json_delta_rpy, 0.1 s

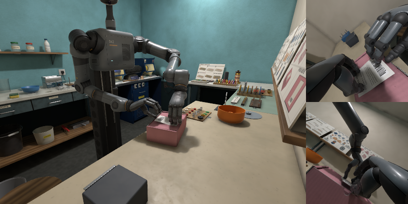R 493 -103 928, 80 21 -56, 55 13 83, 27, tips 16 24 124, 25 68 124, 6 68 124, -14 68 121. L 589 -86 912, 5 1 -100, -28 96 0, 32, tips 17 -23 124, 26 -72 125, 6 -70 124, -15 -71 121. Base. Camera 902 -670 1204, -58 76 -30, 80 61 -1

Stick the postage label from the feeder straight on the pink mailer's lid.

{"right": {"position": {"x": -7.0, "y": -6.6, "z": 1.6}, "grip": 0.27}, "left": {"grip": 0.32}}
